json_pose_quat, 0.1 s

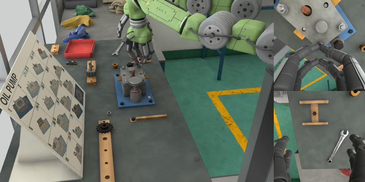R 444 -432 111, 0 0 -100, 100 1 0, 126, tips 18 -74 147, 18 74 146, -18 74 147, -18 -75 147. L 448 -174 95, -7 -7 -99, 71 -70 0, 0, tips 18 7 145, 18 -7 146, -18 -7 146, -18 5 146. Base. Camera 584 834 606, -10 -84 -54, -99 12 -2
{"right": {"position": [0.444, -0.432, 0.111], "rotation": [0.001, -0.704, -0.710, 0.001], "gripper": 0.126, "thumb": [0.018, -0.074, 0.147], "index": [0.018, 0.074, 0.146], "middle": [-0.018, 0.074, 0.147], "ring": [-0.018, -0.075, 0.147]}, "left": {"position": [0.448, -0.174, 0.095], "rotation": [0.018, 0.921, 0.386, -0.048], "gripper": 0.000, "thumb": [0.018, 0.007, 0.145], "index": [0.018, -0.007, 0.146], "middle": [-0.018, -0.007, 0.146], "ring": [-0.018, 0.005, 0.146]}, "base": [0.000, 0.000, 0.000]}

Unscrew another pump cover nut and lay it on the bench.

{"right": {"thumb": [0.018, -0.074, 0.146], "index": [0.018, 0.074, 0.147], "ring": [-0.018, -0.074, 0.147]}, "left": {"position": [0.451, -0.176, 0.093], "rotation": [0.020, 0.898, 0.437, -0.047], "thumb": [0.018, 0.002, 0.143], "index": [0.018, 0.007, 0.140], "middle": [-0.018, 0.005, 0.141], "ring": [-0.018, -0.007, 0.141]}}
